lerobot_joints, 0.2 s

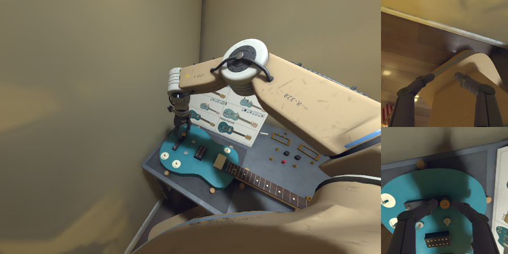R joints 100 -4 -132 58 -56 29 -140, 486 -131 833, 0 0 -100, 46 -89 0, 26, tips 0 -22 146, 0 21 146. L joints 17 28 -121 53 1 -21 -96, 50 331 430, 0 0 -100, 84 -54 0, 40, tips 0 28 146, 0 -28 147. Torso joints 477. Base. Head -20 49. Camera 96 -25 1344, 62 -23 -75, -34 -94 0
{"right_j1.pos": 100.0, "right_j2.pos": -3.9, "right_j3.pos": -132.3, "right_j4.pos": 57.5, "right_j5.pos": -55.9, "right_j6.pos": 28.8, "right_j7.pos": -140.4, "right_grip.pos": 21, "right_thumb_x.pos": 0.0, "right_thumb_y.pos": -22.0, "right_thumb_z.pos": 145.9, "right_index_x.pos": 0.0, "right_index_y.pos": 21.1, "right_index_z.pos": 146.0, "left_j1.pos": 16.5, "left_j2.pos": 27.8, "left_j3.pos": -120.7, "left_j4.pos": 52.6, "left_j5.pos": 0.7, "left_j6.pos": -21.3, "left_j7.pos": -96.2, "left_grip.pos": 32, "left_thumb_x.pos": 0.0, "left_thumb_y.pos": 28.4, "left_thumb_z.pos": 146.0, "left_index_x.pos": 0.0, "left_index_y.pos": -27.9, "left_index_z.pos": 146.5, "t1.pos": 477.0, "forward.pos": 0.0, "left.pos": 0.0, "turn_left.pos": 0.0, "pan.pos": -20.1, "tilt.pos": 48.6}

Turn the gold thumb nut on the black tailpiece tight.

{"right_j1.pos": 100.0, "right_j2.pos": -3.9, "right_j3.pos": -132.3, "right_j4.pos": 57.5, "right_j5.pos": -55.9, "right_j6.pos": 28.8, "right_j7.pos": -140.4, "right_grip.pos": 14, "right_thumb_x.pos": 0.0, "right_thumb_y.pos": -17.0, "right_thumb_z.pos": 145.9, "right_index_x.pos": 0.0, "right_index_y.pos": 17.1, "right_index_z.pos": 146.0, "left_j1.pos": 16.5, "left_j2.pos": 27.8, "left_j3.pos": -120.7, "left_j4.pos": 52.6, "left_j5.pos": 0.7, "left_j6.pos": -21.3, "left_j7.pos": -96.2, "left_grip.pos": 32, "left_thumb_x.pos": 0.0, "left_thumb_y.pos": 28.4, "left_thumb_z.pos": 146.0, "left_index_x.pos": 0.0, "left_index_y.pos": -28.3, "left_index_z.pos": 146.3, "t1.pos": 477.0, "forward.pos": 0.0, "left.pos": 0.0, "turn_left.pos": 0.0, "pan.pos": -20.1, "tilt.pos": 48.6}
